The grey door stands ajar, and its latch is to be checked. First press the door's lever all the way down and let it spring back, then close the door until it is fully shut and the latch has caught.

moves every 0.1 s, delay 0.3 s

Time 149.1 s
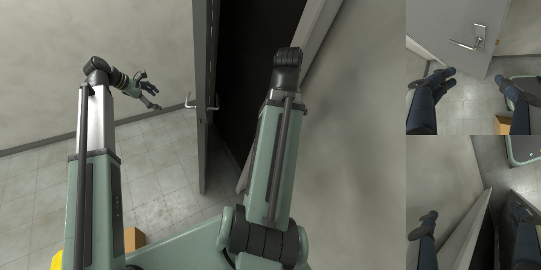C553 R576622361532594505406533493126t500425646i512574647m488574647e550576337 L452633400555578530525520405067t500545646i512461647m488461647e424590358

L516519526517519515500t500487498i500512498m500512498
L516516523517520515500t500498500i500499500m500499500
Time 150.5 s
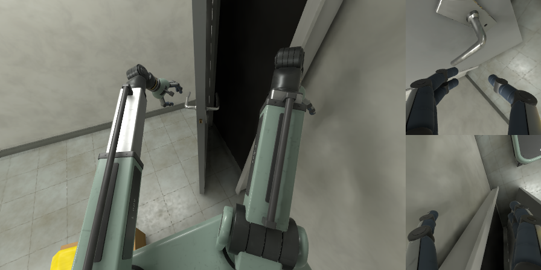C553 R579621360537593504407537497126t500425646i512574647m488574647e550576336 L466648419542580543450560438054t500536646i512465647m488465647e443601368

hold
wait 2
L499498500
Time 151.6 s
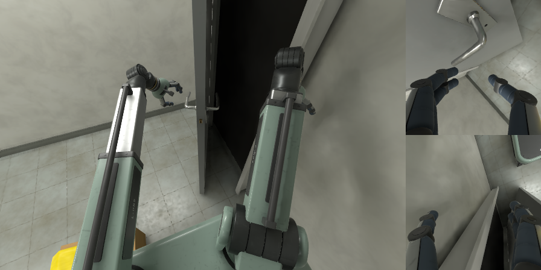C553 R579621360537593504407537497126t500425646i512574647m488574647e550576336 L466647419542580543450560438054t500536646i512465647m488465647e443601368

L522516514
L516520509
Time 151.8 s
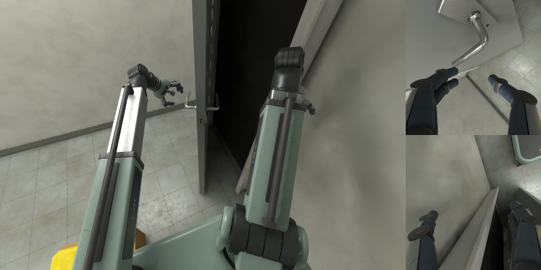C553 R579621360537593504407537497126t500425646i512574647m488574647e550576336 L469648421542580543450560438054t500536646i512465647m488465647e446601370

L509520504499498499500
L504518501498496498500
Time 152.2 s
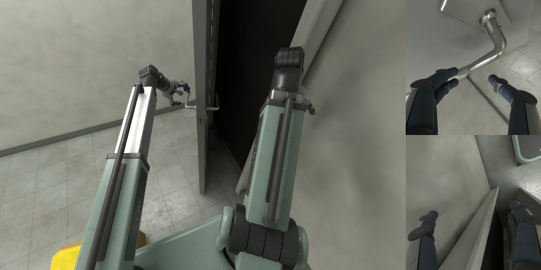C553 R579621360537593504407537497126t500425646i512574647m488574647e550576336 L476654426542580543450560437054t500536646i512465647m488465647e451607374

L503517497494492497500
L503518496494492497500m500503500
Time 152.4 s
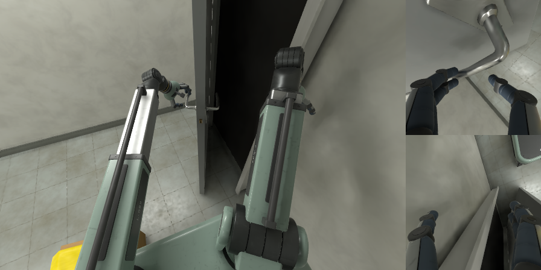C553 R579621360537593504407537497126t500425646i512574647m488574647e550576336 L477656426541580544453560435055t500536646i512464647m488463647e451609374

L503519495494492497500i500502500
L502520494493491497500i500503500m500504500
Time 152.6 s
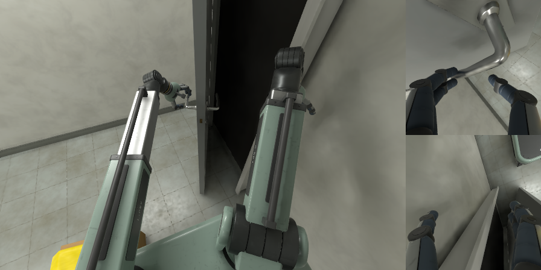C553 R579621360537593504407537497126t500425646i512574647m488574647e550576336 L477658426541580543457559432057t500536646i512463647m488462647e452611374

L502521492493491497500m500505500
L501522490493492497500i500505499m500506499
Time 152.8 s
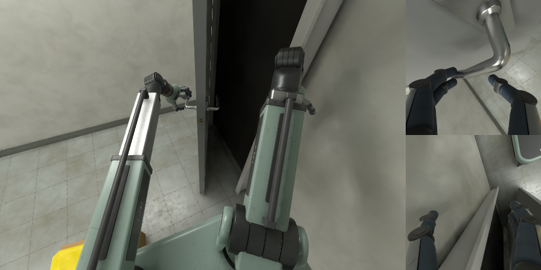C553 R579621360537593504407537497126t500425646i512574647m488574647e550576336 L478661425541581543461558428057t500536646i512462647m488462647e453613374

L501522488494493498500i500506499m500507499
L500521487495494499500i500508499m500508499
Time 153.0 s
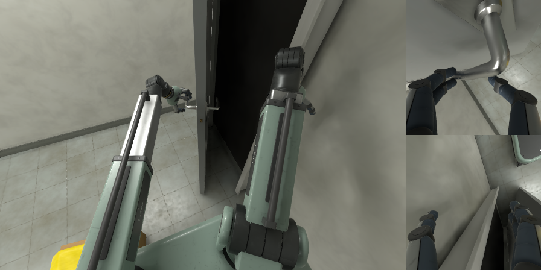C553 R579621360537593504407537497126t500425646i512574647m488574647e550576336 L478664424540581543467556424058t500536646i512461647m488461647e453615373

L499519487m500509499
L498516488497499500500i500511499m500510499
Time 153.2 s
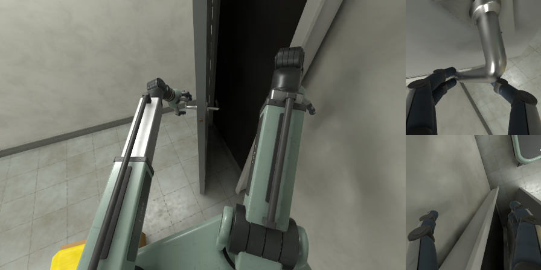C553 R579621360537593504407537497126t500425646i512574647m488574647e550576336 L478667423540582542471554421059t500536646i512460647m488460647e454617372

L498512490i500512499m500511499
Li500513499
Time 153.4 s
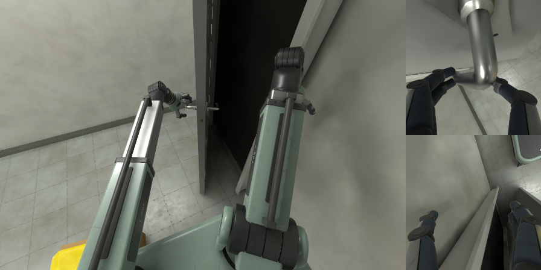C553 R579621360537593504407537497126t500425646i512574647m488574647e550576336 L479670421539582542475553419059t500536646i512459646m488460647e454619370

Li500515499m500512499
Li500517499m500514499
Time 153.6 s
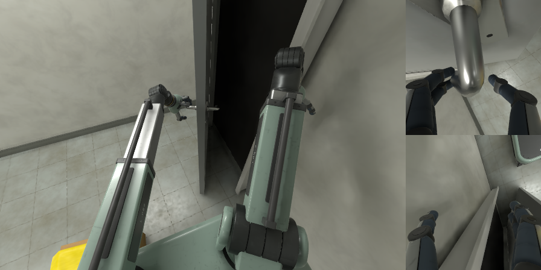C553 R579621360537593504407537497126t500425646i512574647m488574647e550576336 L479672419539582542475553419060t500536646i512458646m488461647e454621369

Li500519499m500515499
Li500520499m500516499
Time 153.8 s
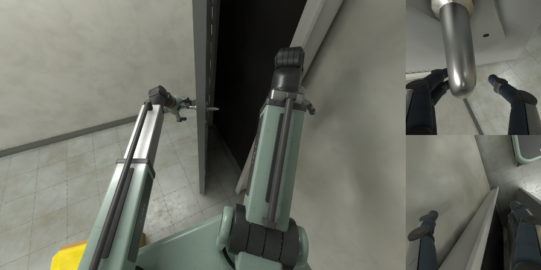C553 R579621360537593504407537497126t500425646i512574647m488574647e550576336 L478673419539582542476553419061t500536646i512457646m488459647e454621368

L499506495i500521498m500517498
L499508494i500522498m500518498
L499509493i500523497m500518497
Li500524497m500519497
Li500526496m500520497
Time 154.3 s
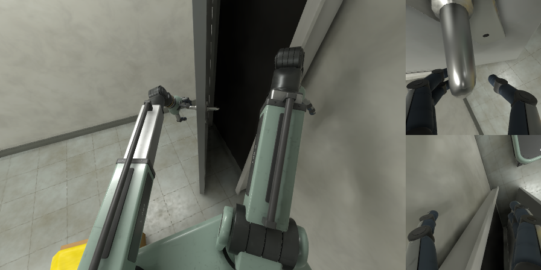C553 R579621360537593504407537497126t500425646i512574647m488574647e550576336 L478673419539582542476553419060t500536646i512458647m488460647e454621368

Li500527496m500521497
Li500528495m500522496
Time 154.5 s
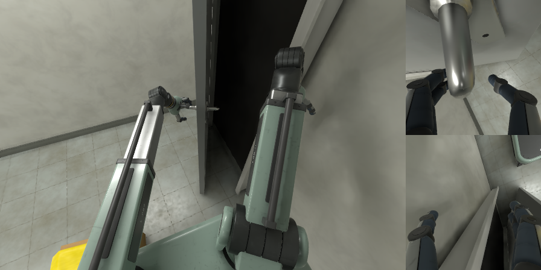C553 R579621360537593504407537497126t500425646i512574647m488574647e550576336 L478673419539582542476553419060t500536646i512458647m488460647e454621368

Li500529495m500523496
L499507494i500530494m500524496
L499502499i500531494m500525496
L499495504i500532493m500525495
L499485509500505502500i500531493m500524495
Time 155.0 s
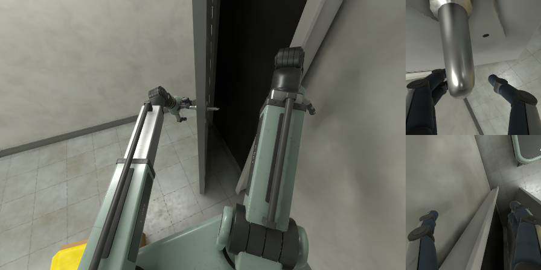C553 R579621360537593504407537497126t500425646i512574647m488574647e550576336 L479673419539582543476554419060t500536646i512459647m488460647e454621368

R499498499 L498476512504510504500
L497469511507514505500
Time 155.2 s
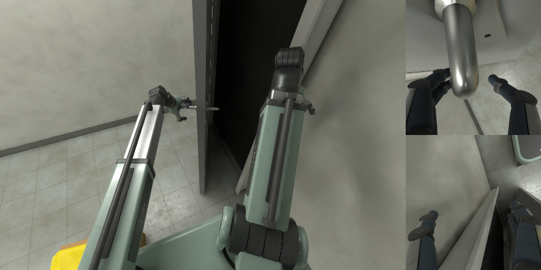C553 R579621360537593504407537497126t500425646i512574647m488574647e550576336 L479672420539582542476553419054t500536646i512464647m488466647e454620369

L497469509509516506500i500512496m500510497
L496471505509516506500i500505498m500508498
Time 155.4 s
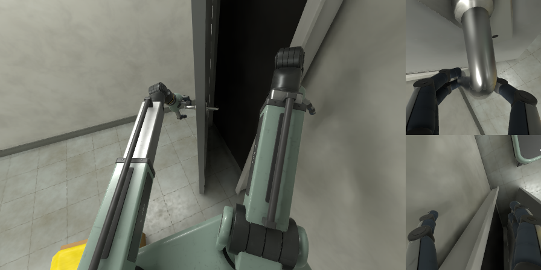C553 R579621360537593504407537496126t500425646i512574647m488574647e550575336 L479668422539582542471554421044t500536646i512477645m488474645e454617372

L496472502509515506500i500498500m500506499
L493466494506511503500i500493502m500503500
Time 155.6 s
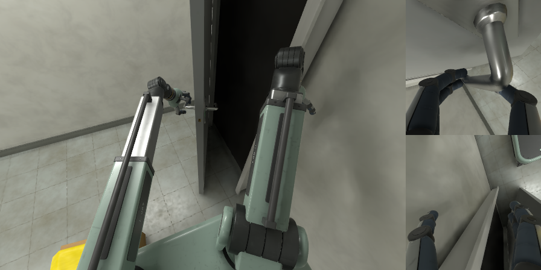C553 R579621360537593504407537497126t500425646i512574647m488574647e550575336 L479662425540581542463557427040t500536646i512484643m488474645e454613374

L491460484503508499500i500490503m500502500
L493460473501505496500i500486503m500501500
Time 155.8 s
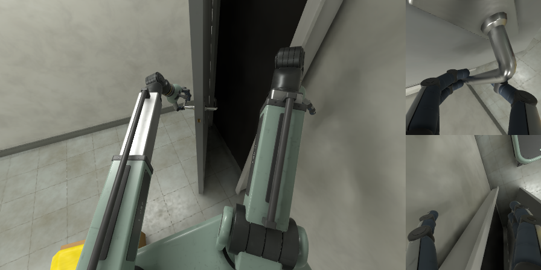C553 R579621360537593504407537497126t500425646i512574647m488574647e550575336 L478658426541580543454559434040t500536646i512485642m488474645e453609374

L497463465501503495500i500486502m500492501
L504471462501503495500m500490502
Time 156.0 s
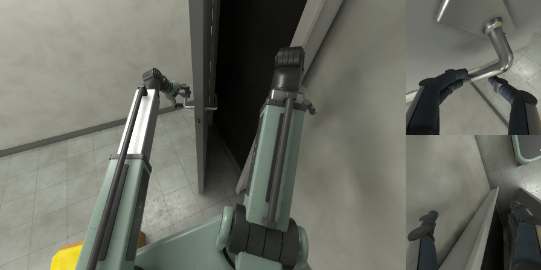C553 R579621360537593504407537497126t500425646i512574647m488574647e550575336 L477651424543579543451561437042t500536646i512479644m488476645e451604372

L509479463500502496500i500494501m500491501
L514486470500502496500
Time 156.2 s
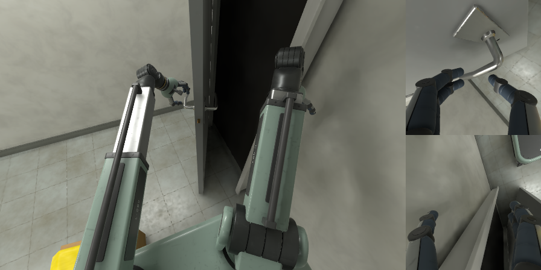C553 R579621360537593504407537497126t500425646i512574647m488574647e550575336 L476645418546578543451562439047t500536646i512471646m488474645e449600367

L517491478500502497500
L519495486
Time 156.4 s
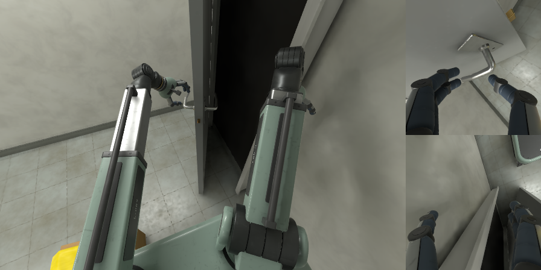C553 R579621360537593504407537497126t500425646i512574647m488574647e550575336 L478641412549576543452564440053t500536646i512466646m488467647e448597361

L520497492500501498500
L523498495
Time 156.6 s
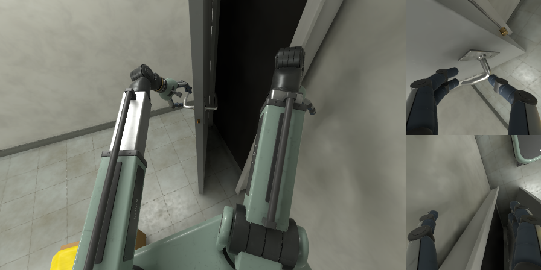C553 R579621360537593504407537497126t500425646i512574647m488574647e550575336 L481639407551575542453565440054t500536646i512465647m488465646e450596357

L529499496501500499500
L534499497502499500500i500498500
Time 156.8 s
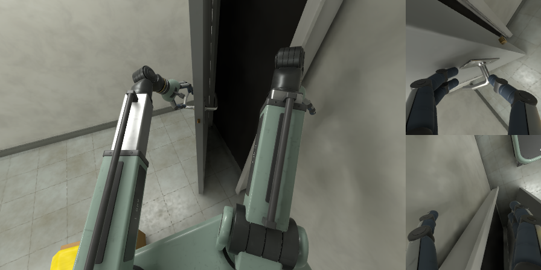C553 R579621360537593504407537497126t500425646i512574647m488574647e550575336 L483638406551575542453565441054t500536646i512466647m488465646e452596355

L538499498502498501500
L541500499502498501500
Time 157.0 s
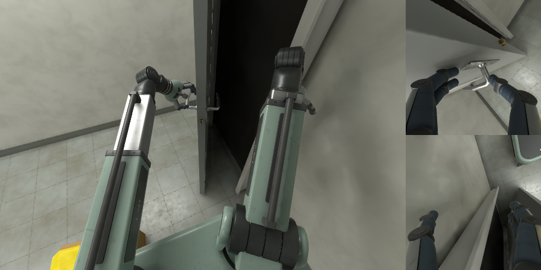C553 R579621360537593504407537497126t500425646i512574647m488574647e551575336 L488638405552574542454566441054t500536646i512466647m488465646e456596354

L542499500502498501500i500498500
L543500501502498501500i500497500
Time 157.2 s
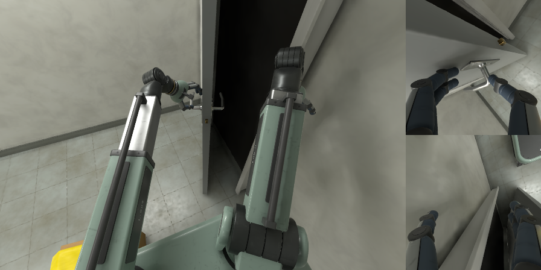C553 R579621360537593504407537497126t500425646i512574647m488574647e550575336 L494638404551574544454566441054t500536646i512466647m488465646e461596353

L543499502502498501500
L542500502502498501500
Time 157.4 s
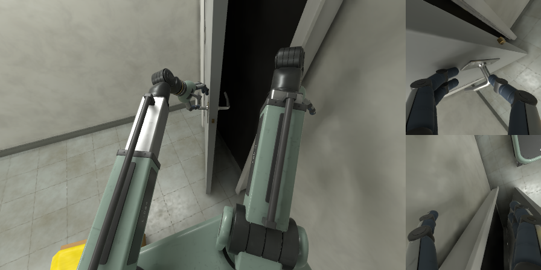C553 R579621360537593504407537497126t500425646i512574647m488574647e550575336 L502638404550574545454567441054t500536646i512465646m488465646e468597352

L542500503502498501500
L542500504502498501500
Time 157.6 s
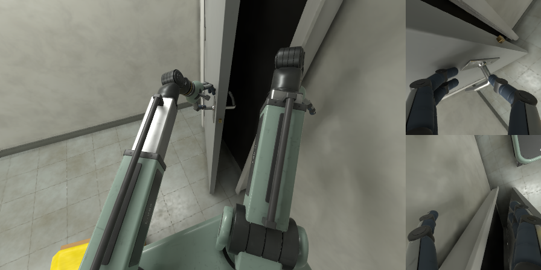C553 R579621360537593504407537497126t500425646i512574647m488574647e550575336 L509638405549574546455567441054t500536646i512465646m488465646e475597352

L542499505502498501500
L542499505502498501500i500500501
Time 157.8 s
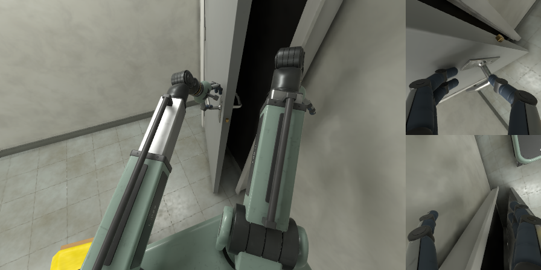C553 R579621360537593504407537497126t500425646i512574647m488574647e550575336 L517638405548574548455567441055t500536646i512464646m488465646e481597352

L542499506502498501500
L542500507502498501500
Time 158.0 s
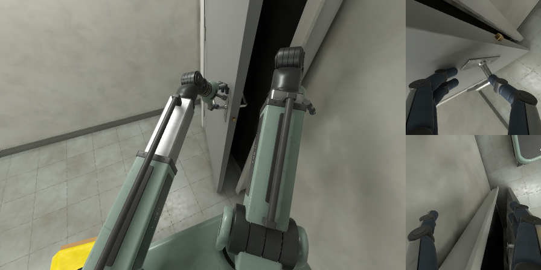C553 R579621360537593504407537497126t500425646i512574647m488574647e550575336 L524638406547573549455568441055t500536646i512464646m488465646e488597352

L541500508502498501500
L541500509502498501500
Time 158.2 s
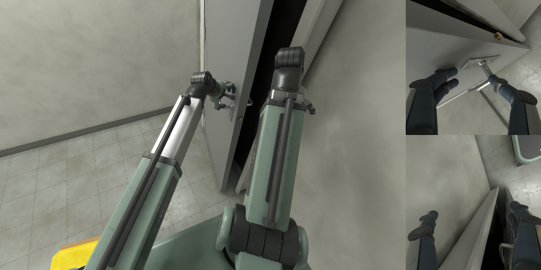C553 R579621360537593504407537497126t500425646i512574647m488574647e550575336 L531638407545573551456568442055t500536646i512464647m488465646e495597353

L541499510502498501500
L540499511502498501500i500500499
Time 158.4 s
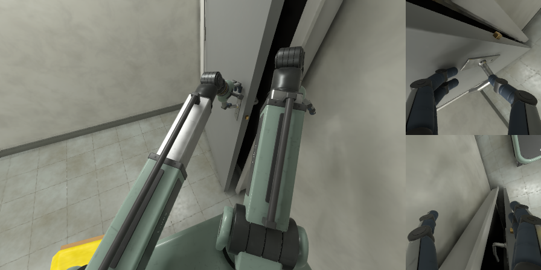C553 R579621360537593504407537497126t500425646i512574647m488574647e550575336 L539639409544573552456568442055t500536646i512464647m488465646e502597354

L538499511502498501500
L533499511
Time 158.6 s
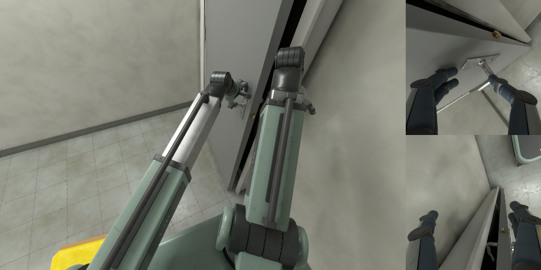C553 R579621360537593504407537497126t500425646i512574647m488574647e550575336 L546639410543573553456569442055t500536646i512464647m488465646e509597355

L529499510501499500500
L523499508
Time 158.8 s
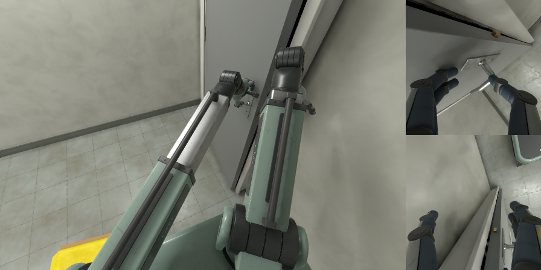C553 R579621360537593504407537497126t500425646i512574647m488574647e550575336 L553639412542572555456569442054t500536646i512464646m488465646e515597357

L519499506
L519500505i500496502
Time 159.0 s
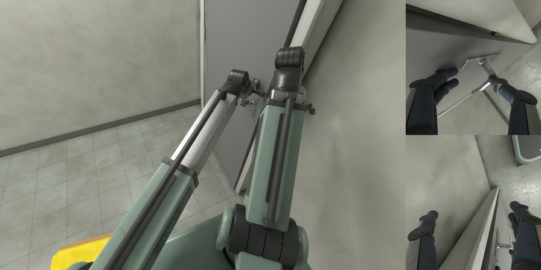C553 R579621360537593504407537497126t500425646i512574647m488574647e550575336 L558639414541572555457569442054t500536646i512464646m488465646e521597359

L519501504i500492503
L515502503i500490503
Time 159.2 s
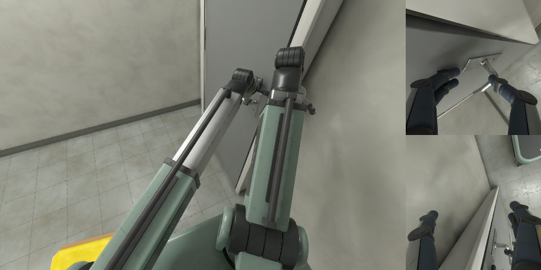C553 R578621360537593504407537497126t500425646i512574647m488574647e550575336 L560638416541572556458570442051t500536646i512471645m488465646e523597360

Li500489502
Li500485503
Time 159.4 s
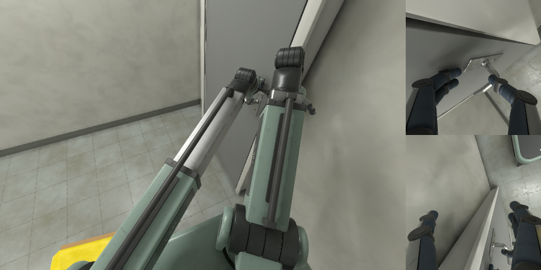C553 R580623361537593505407537496126t500425646i512574647m488574647e552578337 L564640417541572557458570442051t500536646i512471645m488465646e527599361

L508502500i500483503
Li500482503
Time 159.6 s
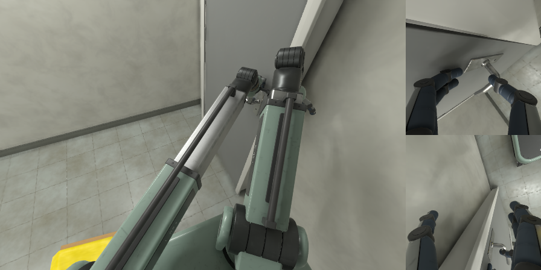C553 R579621360537593504407537497126t500425646i512574647m488574647e551576336 L564638417542571556458570442050t500536646i512473645m488465646e526597361

Li500480503
L503502498t500510500i500467501m500489500
L493501493498501502500t500522500i500451497m500477500
L481499485497501502500t500533500i500437490m500468500
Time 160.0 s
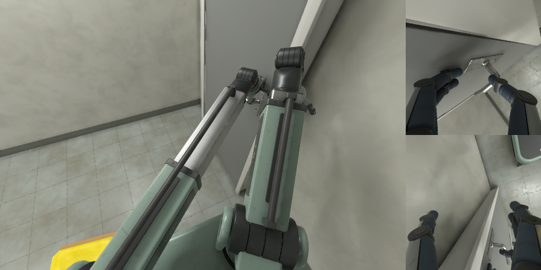C553 R579621360537593504407537497126t500425646i512574647m488574647e551576336 L564638417542571556458570442050t500536646i512473645m488465646e526597361

L470495477497500503500t500527500i500432482m500471499
L463493469497500503500i500444479
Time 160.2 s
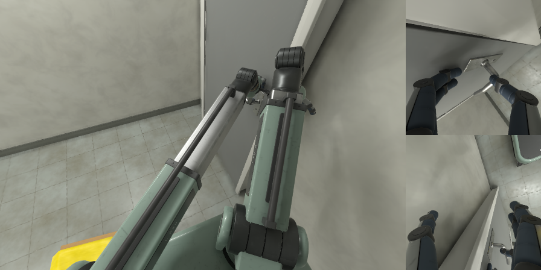C553 R579621360537593504407537497126t500425646i512574647m488574647e551576336 L563639416541572556458569442069t500546646i512465647m488455647e525598360

L460492462497501503500t500508499m500493499
L457493456497501503500i500506504
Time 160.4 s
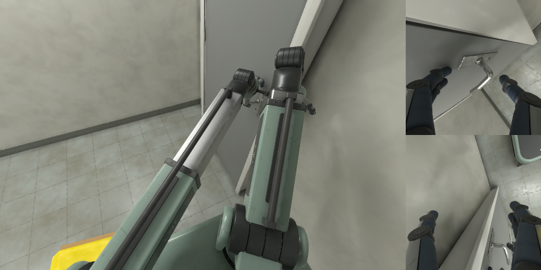C553 R579621360537593504407537497126t500425646i512574647m488574647e551575336 L557639412540573554457568441119t500568647i512431647m488433647e521596357

L459492452497500502500t500502499i500522514
R499499500 L463491453497500502500i500524515
